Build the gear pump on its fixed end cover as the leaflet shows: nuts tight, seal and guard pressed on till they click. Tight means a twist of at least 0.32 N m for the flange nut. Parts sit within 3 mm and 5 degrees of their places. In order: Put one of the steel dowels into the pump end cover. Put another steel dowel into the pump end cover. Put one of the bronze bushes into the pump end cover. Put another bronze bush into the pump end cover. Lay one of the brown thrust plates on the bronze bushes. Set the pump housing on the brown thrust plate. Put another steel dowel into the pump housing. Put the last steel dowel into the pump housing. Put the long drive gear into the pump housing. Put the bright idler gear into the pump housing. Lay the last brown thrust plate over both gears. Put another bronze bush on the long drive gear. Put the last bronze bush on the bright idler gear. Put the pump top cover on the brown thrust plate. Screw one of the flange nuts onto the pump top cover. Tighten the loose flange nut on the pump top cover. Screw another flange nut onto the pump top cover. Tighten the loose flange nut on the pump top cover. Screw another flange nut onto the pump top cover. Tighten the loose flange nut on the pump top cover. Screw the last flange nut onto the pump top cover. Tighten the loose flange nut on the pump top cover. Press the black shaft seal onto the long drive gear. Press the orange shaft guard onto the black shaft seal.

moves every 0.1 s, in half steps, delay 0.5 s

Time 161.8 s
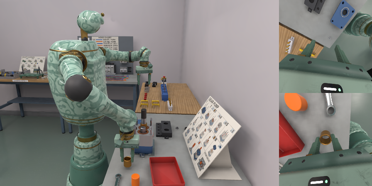C516 R486644451500600500400500508036e446545410 L508587590500600500403500476066e483546656

R530430563
R532436568498502499500
R533440571
R535446571
R535460571
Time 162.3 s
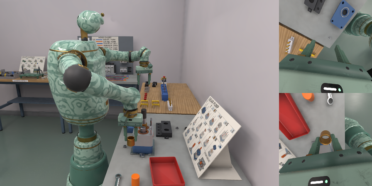C516 R491621462500600500400500508036e450536411 L508587590500600500403500476066e483546656

R534478569500502500500
R526512555
R518540540502500501500
R510544522
R503534508
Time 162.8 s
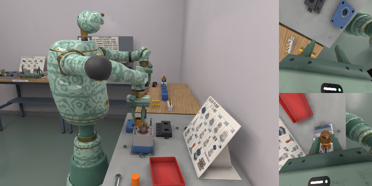C516 R500606481500600499400500509036e467529422 L508587590500600500403500476066e483546656

R500518500
hold
R498500499
hold
hold
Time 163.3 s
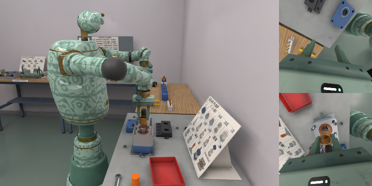C516 R505613491499600499400499510036e476534430 L508587590500600500403500476066e483546656

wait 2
R498504499
R498508499
R498514499
R500516500501500498500
R500518500
R498518499
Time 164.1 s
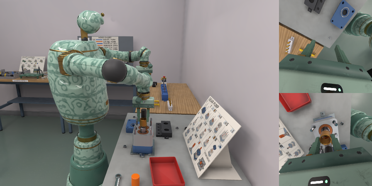C516 R505614491499600500400499509036e476535430 L508587590500600500403500476066e483546656

R500524500
R500526500
R500524500
R498520499
R500514500
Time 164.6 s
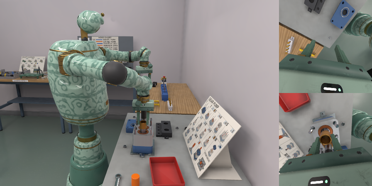C516 R505619491500600500400500510036e476538430 L508587590500600500403500476066e483546656

R500510500
hold
hold
hold
hold
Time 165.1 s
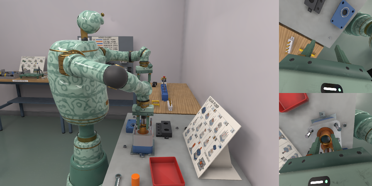C516 R505626491500600500400500510036e477541431 L508587590500600500403500476066e483546656

hold
R500500500500500500510
R500500500500500500508
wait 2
R497490501500502500500 L496506498498498499500
R497472501 L493518495493496497500
R493450506500514500540 L489534491486490496500
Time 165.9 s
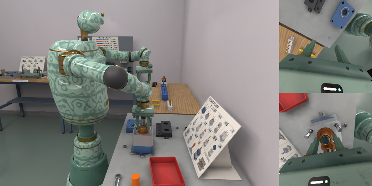C516 R505626490500600500400500510044e477542431 L508587590500600500403500476066e483546656

R484434513500532500540 L484554487481484494500
R474438519502550501540 L480566485475482492460
R467460527501566503529 L480568485473482491460
R462482532499578502500e510504511 L481568483474482489463
R462498534499580502500 L481570483475482487500
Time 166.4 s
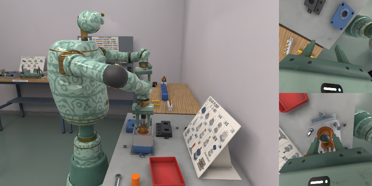C516 R504620491500600500401500515050e476539430 L507592588501600494404500472066e481550658

R463506534499580502500 L480572485475480487500
R465510535499580502500 L482572486476480485500
R469512537502580501500 L484572487478482486500
R474512539502580501500 L483574488481486488500
R481512540500580500500 L487574490485488489500
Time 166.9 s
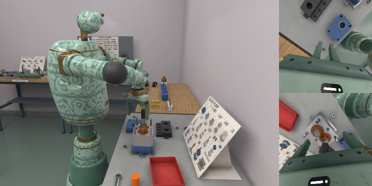C516 R496611499500600500429500570110e477538431 L502610584513595473410500455024e466563664

R485512539500580500500 L490568493491492492500
R491512542500580500500 L493556497493496495500
R494512543500580500500 L496540498
R500514546502580501500 L498522499498498499500
R504514545502580501500
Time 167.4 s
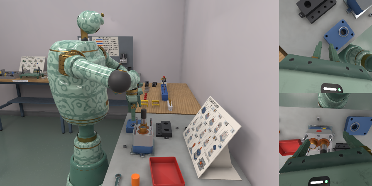C516 R488614509500600500498500600110e481549438 L498631580529587459418500442024e452572667

R508516547500580500500
R512520549500580500500e510528548 L500500500
R512530549502578501500e511516546
R513544547502576501500e504526545
R511560540500566500500
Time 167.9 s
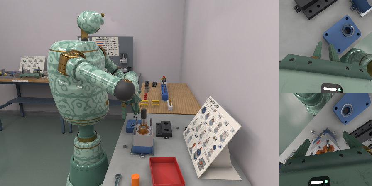C516 R488618521500600500568500573110e484561449 L497640580531585457420499440024e449576666

R509572530500550500500
R503568519500532500500
R501552509501514498500
R501530503503504499500
R500512500
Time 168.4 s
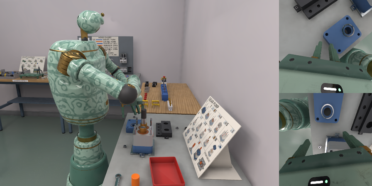C516 R491629534499600500600501509110e485570462 L497640580531585457420499440024e449576666

hold
hold
hold
hold
hold
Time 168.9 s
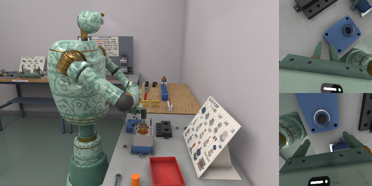C516 R492641536499600501600501494110e481578465 L497640580531585457420500440024e449576666

hold
R498508499498500499500 L499508502
R499518497 L498518504
R498530499 L498528506
R498538499500502500500 L496536505
R499534502 L497538501
R499524506 L498534499
R500514515 L499524502
R501506522 L499516502
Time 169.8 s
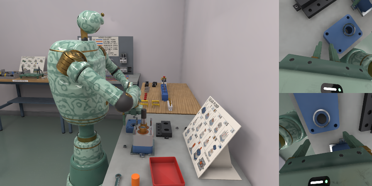C516 R492644536500600500600500494110e480580466 L497643580532585457420500440024e448577665

R501500529 L498508499
R501498533e510492533
R502498540501500498500e516486539
R504498547e512492544
R501498553
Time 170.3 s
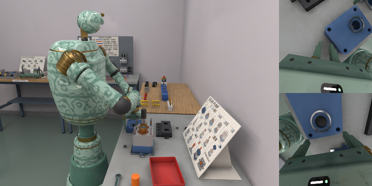C516 R491651538500600500600500493110e479583470 L497651581531585457420499440024e447581664

R503498554
R501496553 L499500491498500499500
R502496551
R500496546
R498496534
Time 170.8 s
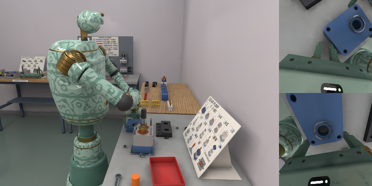C516 R492651547500600498600500493110e481581480 L497652582532585458420500440023e447580664

R499496517
R498498506504498500460 L498500488
R499498502503498499460 L500500496
R499498502502498501490 L499500502
R499498502502498501490 L501498503
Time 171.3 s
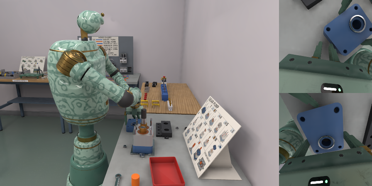C516 R493651557500600498600500492110e481581489 L497652582532585459420501440023e447580664

R499498502502498501490 L501498503
hold
hold
hold
hold
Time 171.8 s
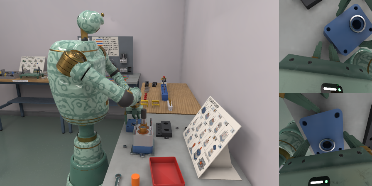C516 R493651558500600499600500493110e481581489 L497652582532585457420500440024e446580664

hold
L497502501
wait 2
L500498500
hold
R497494501 L499498502
R497478501 L495488507
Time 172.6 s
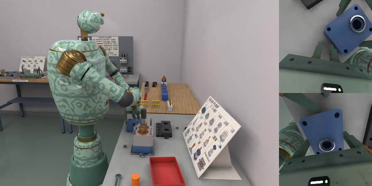C516 R493651558500600499600500493110e481581489 L497652583532585457420500440024e446580664

R498454499 L491474511
R501420498 L483458519
R500390500 L479448524
R500380500 L491456511
R499382497 L506470492
R501382492500494500500 L516484478
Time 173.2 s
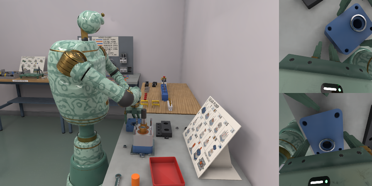C516 R493647558500600499600500494110e482580488 L496650584532585457420500440024e446577666

R503380488501486498500 L517494475
R502394479501474498500 L510500482
R503412473500464500500
R504432469498460499500 L499498497
R507448468499460497500
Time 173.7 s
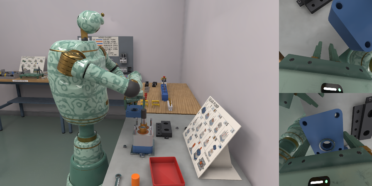C516 R493618557500600499600500496110e491563486 L495640585532585457420500440024e446572669

R507460468501460498500
R506466466501460498500
R505472467500460500500
R505476467500458500500
R504478469500458500500
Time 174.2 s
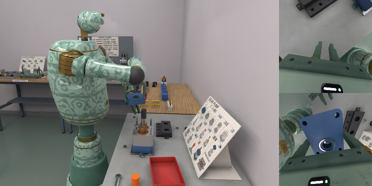C516 R494598551500600499596500529110e495547479 L497640583532585457420500440024e447574668

R505480467501460498500
R505482467501460498500
R505482467498460499500
R503484468498460499500
R504486469501460498500
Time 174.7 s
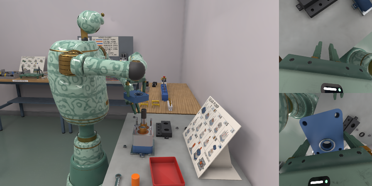C516 R496592542500600500576500565110e495540470 L497640583532585457420500440024e447574668

R504486469500460500500
R505484467500460500500
R503484468500460500500
R503486468500460500500
R504486469500460500500
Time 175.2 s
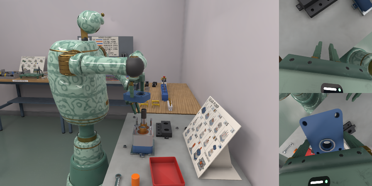C516 R498590533501600501545499589110e493535461 L497640583532585457420500440024e447574668

R505486467499460497500
R504484469499460497500
R504484469500460500500
R504484469500460500500
R503486468500460500500
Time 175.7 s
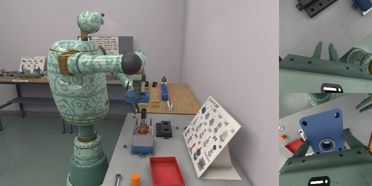C516 R499588524500600501506499600110e490531452 L497640583532585457420500440024e447574668

R503486468500460500500
R504484469500460500500
R504484469500460500500
R504486469498460499500
R505486467499460497500
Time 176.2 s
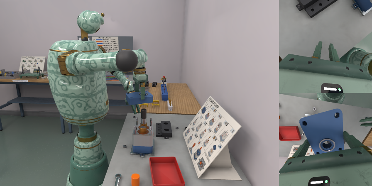C516 R501586515501600502466499594110e485527444 L497640583532585457420500440024e447574668

R503486468500460500500
R503486468500460500500
R504488469500460500500
R504488469500458500500
R504492469500458500500
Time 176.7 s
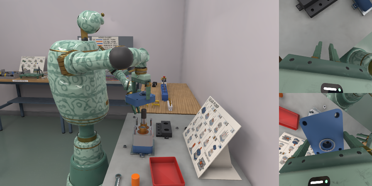C516 R502585506500600501432499573110e480523437 L497640583532585457420500440024e447574668

R504498469498460499500
R504504469498462499500
R503514473500466500500
R502524479500472500500
R499524487500482500500
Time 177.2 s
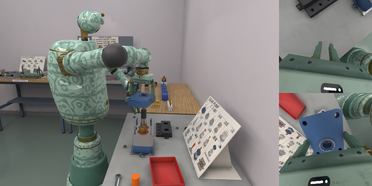C516 R504584498499600502408499540110e475521431 L497640583532585457420500440024e447574668

R499518493500490500500
R498506499
hold
hold
hold
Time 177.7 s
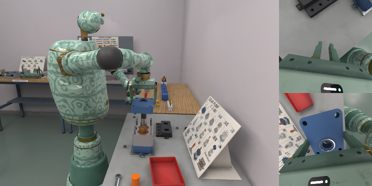C516 R505591491499600502401499511110e472524427 L497640582532585457420500440024e447574668

R498492499
hold
hold
R497492501
hold
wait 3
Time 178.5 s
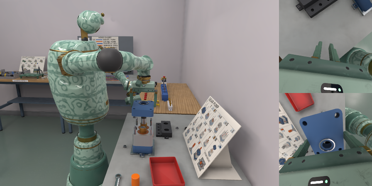C516 R505593491499600502400499510110e472524427 L497640583532585457420500440024e447574668

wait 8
R497490501
hold
R497492501
R497492501
hold
R499492508498498499500
R499494517
R502498527
R502500531
R499506528498498499500
R498512519
R499518508
R499522502
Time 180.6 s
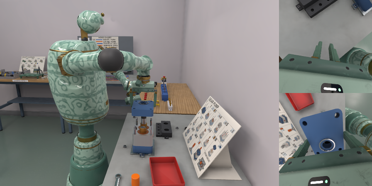C516 R505593493499600501400499509110e475525430 L497640583532585457420500440024e447574668

R498522499
R498522499
R497522501
R497522501
R497522501
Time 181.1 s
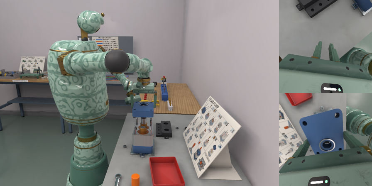C516 R505599498499600500400499508110e478528434 L497640583532585457420500440024e447574668

R497522501
R497522501
R497522501
R497522501
R497522501
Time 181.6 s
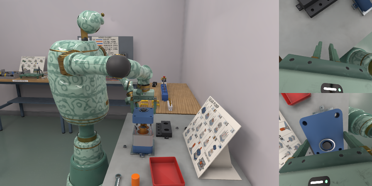C516 R506607498500600500400500508110e479533434 L497640583532585457420500440024e447574668

R497520501
R497520501
R497514501
R497510501
R497506501
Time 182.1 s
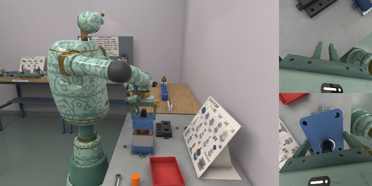C516 R506616498500600500400500508110e480538435 L497640583532585457420500440024e447574668

R497502501
hold
L497500501
hold
hold
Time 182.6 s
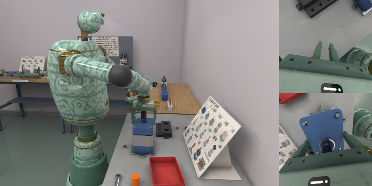C516 R506623498500600500400500508110e481541436 L497640583532585457420500440024e447574668

hold
R497504501500500500510
hold
R496502498
R495500491
R494498482
R494494469
R493490460
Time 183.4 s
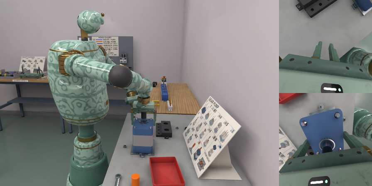C516 R506623498499600500400499508110e481541436 L497640583532585457420500440024e447574668

R493488456
R494482454
R493472451
R492468462
R497474481
